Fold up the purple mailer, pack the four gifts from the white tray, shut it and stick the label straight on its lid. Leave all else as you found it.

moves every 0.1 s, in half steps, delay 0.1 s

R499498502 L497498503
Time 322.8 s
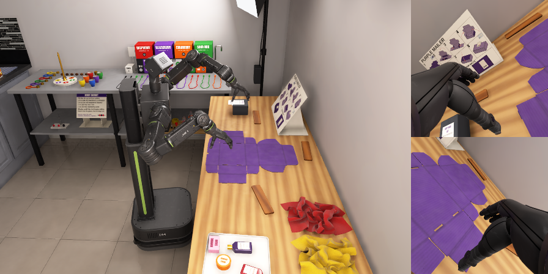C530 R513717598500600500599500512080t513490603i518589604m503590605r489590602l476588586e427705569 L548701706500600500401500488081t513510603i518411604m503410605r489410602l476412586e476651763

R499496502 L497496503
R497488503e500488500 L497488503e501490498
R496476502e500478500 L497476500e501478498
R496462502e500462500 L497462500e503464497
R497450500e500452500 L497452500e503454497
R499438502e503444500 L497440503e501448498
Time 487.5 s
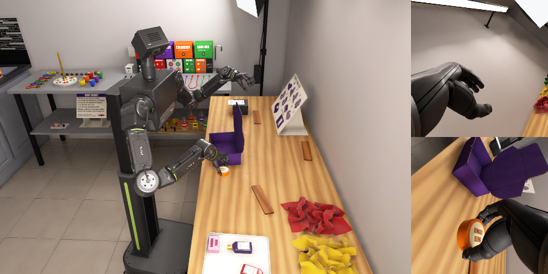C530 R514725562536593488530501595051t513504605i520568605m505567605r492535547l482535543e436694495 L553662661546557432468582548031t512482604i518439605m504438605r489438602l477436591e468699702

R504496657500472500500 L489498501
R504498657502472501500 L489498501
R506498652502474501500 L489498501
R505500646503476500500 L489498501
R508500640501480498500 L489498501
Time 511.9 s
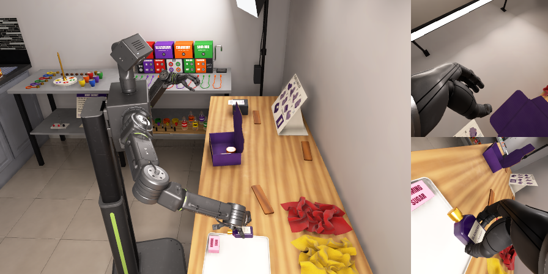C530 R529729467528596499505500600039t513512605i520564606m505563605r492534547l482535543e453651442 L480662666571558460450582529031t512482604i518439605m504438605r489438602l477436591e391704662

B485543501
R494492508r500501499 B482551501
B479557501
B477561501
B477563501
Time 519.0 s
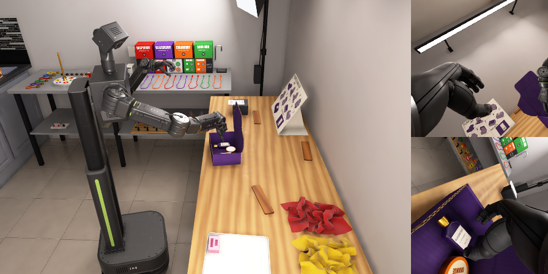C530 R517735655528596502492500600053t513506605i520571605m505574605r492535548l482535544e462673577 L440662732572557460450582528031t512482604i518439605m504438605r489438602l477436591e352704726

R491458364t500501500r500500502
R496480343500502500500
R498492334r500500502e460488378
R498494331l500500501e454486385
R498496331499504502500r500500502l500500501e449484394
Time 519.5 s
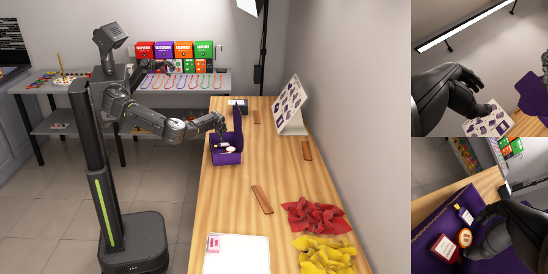C530 R515725630528596502493500600052t513507605i520571605m505572605r492534552l482533549e458668551 L440662732572557460450582528031t512482604i518439605m504438605r489438602l477436591e352704726

R497494333500510503500e443486402
R495496334501520506500e442480409
R492496344502536507500r500500501
R491496359502552510500
R488498375503562513500
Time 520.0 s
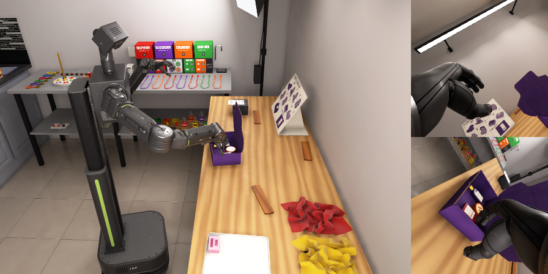C530 R515725595526596500503499600051t513507605i520571605m505572605r492534554l482533550e447664530 L440662732572557460450582528031t512482604i518439605m504438605r489438602l477436591e352704726

R489498386503568513500
R488498387504570511500
R488500385504570511500
R484502371505568509500
R484504358504566508500
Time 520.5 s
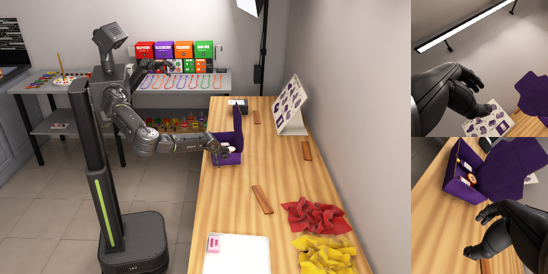C530 R513725573517598493544499590051t513507605i520571605m505572605r492534555l482533550e435659517 L440662732572557460450582528031t512482604i518439605m504438605r489438602l477436591e352704726

R481506348502562504500
R479508342500558503500
R479508339500554500500
R479508339500552500500
R479508339498550499500
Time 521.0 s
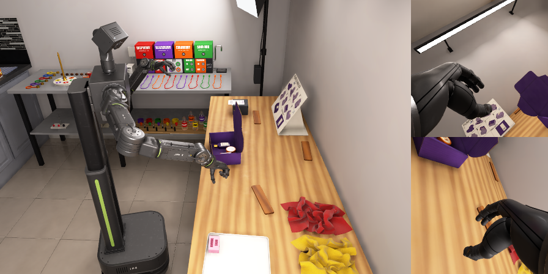C530 R509726539508599489582500558051t513507605i520571605m505572605r492534555l482533550e422653509 L440662732572557460450582528031t512482604i518439605m504438605r489438602l477436591e352704726

R479508339497550500500
R479508339497550500500
R480508340500550500500
R480508337500550500500
R479508342500550500500
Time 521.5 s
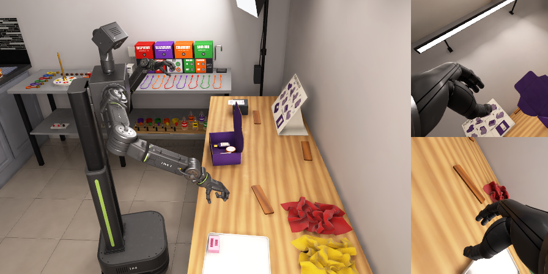C530 R505728505503599487597500525051t513507605i520571605m505572605r492534555l482533550e416650507 L440662732572557460450582528031t512482604i518439605m504438605r489438602l477436591e352704726

R482508357498544499500
R485506382497538500500
R489502424497524500500
R493502464
hold
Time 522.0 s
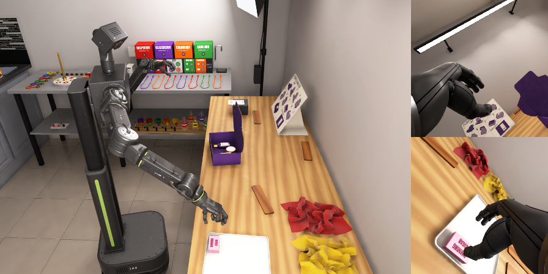C530 R502730477499599487600500495051t513507605i520571605m505572605r492534555l482533550e418653507 L440662732572557461450582528031t512482604i518439605m504438605r489438602l477436591e352704726

R498498499
hold
hold
R497530500
R498560499
R500584497
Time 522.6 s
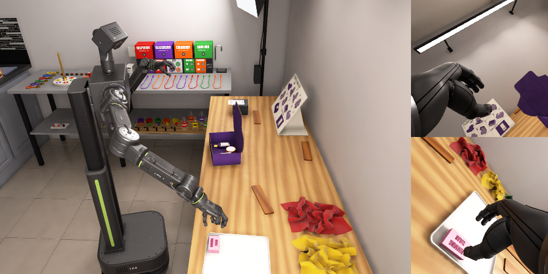C530 R502731476499599486600500494051t513507605i520571605m505572605r492534555l482533550e418654508 L440662732572557460450582528031t512482604i518439605m504438605r489438602l477436591e352704726

R499586494500498500500
R498580493
R495570493
R494546495
hold
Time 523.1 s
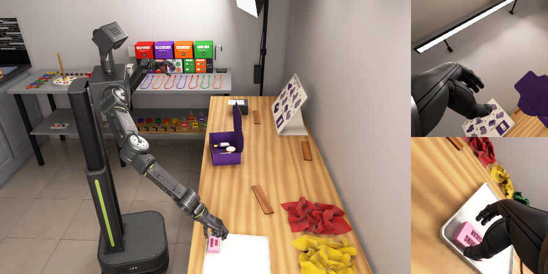C530 R502748475499599487600500495051t513507605i520571605m505572605r492534555l482533550e425667514 L440662732572557461450582528031t512482604i518439605m504438605r489438602l477436591e352704726

hold
R499500502t500502500i500497500m500497500
Rt500504500i500495500m500495500
hold
Rt500504500i500495500m500495500
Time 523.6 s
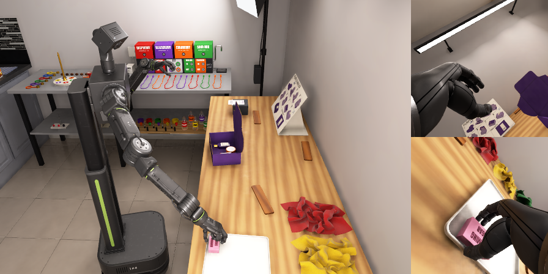C530 R502751474499599486600500495050t513508605i520570605m505571605r492534555l482533550e426671516 L440662732572557461450582528031t512482604i518439605m504438605r489438602l477436591e352704726

Rt500504500i500495500m500495500
Rt500504500i500495500m500495500
Rt500504500i500495500m500495500
Rt500500499i500499500m500499500
Rt500506499i499497499m500498499
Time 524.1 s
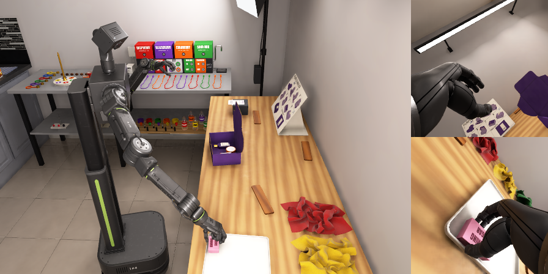C530 R502751474499599486600500495039t513511605i520563606m505563606r492534555l482533550e427670516 L440662732572557460450582528031t512482604i518439605m504438605r489438602l477436591e352704726

Rt501513498i499495499m500496498r500500498l500500498
R497496500t501517498i499493499m500493498
R497476500r500500498l501500498
R497454500t501516498i499491499m500492499r500500498l501501498
R499424502m500492498r500500498
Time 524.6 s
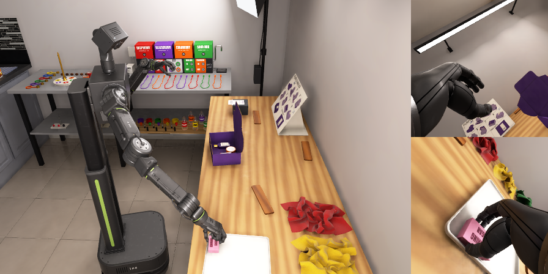C530 R502750474499599486600500495037t513513604i520563605m505563605r492534553l482533548e426670516 L440662732572557461450582528031t512482604i518439605m504438605r489438602l477436591e352704726

R497404500r500500498l500500498
R496396502r499500498l500500498
R496404502
R496432502r500500498l500500498
hold
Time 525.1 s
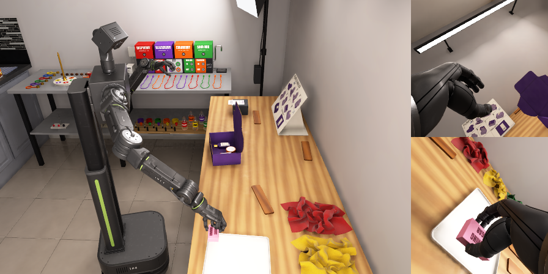C530 R502733474499599486600500495037t513512604i520562606m505562605r492534550l482534545e419656509 L440662732572557461450582528031t512482604i518439605m504438605r489438602l477436591e352704726

Rr500501498l500501498
hold
hold
hold
Ri500492498r500501499
hold
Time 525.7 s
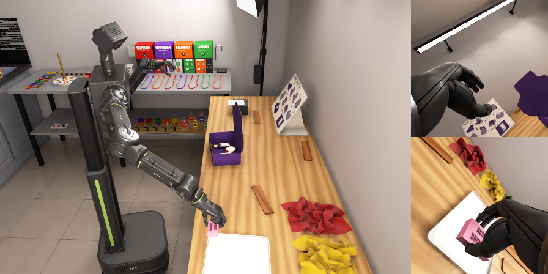C530 R502729474499599486600500495037t513512604i520562606m505562605r492535548l482535543e418653508 L440662732572557461450582528031t512482604i518439605m504438605r489438602l477436591e352704726

R497496503
hold
hold
hold
R503496538498490499500
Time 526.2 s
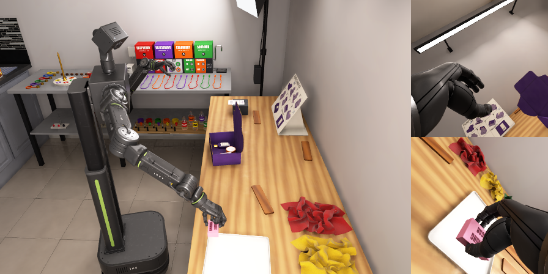C530 R502729475499599486600500495037t513512604i520562605m505562605r492536547l482535543e418653508 L440662732572557461450582528031t512482604i518439605m504438605r489438602l477436591e352704726

R507494578498478499500
R513492621500464500500
R514490648500456500500
R514490661500452500500
R515490666501450498500
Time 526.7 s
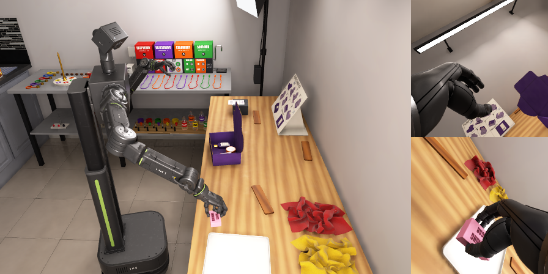C530 R503728487501599486600500508037t513512605i520562605m505562605r492536547l482535543e416651506 L440662732572557461450582528031t512482604i518439605m504438605r489438602l477436591e352704726

R515490669503450500500
R515490669503450500500
R516490668502450501500e533518514
R515490666500450500500e542520518
R516490668500450500500
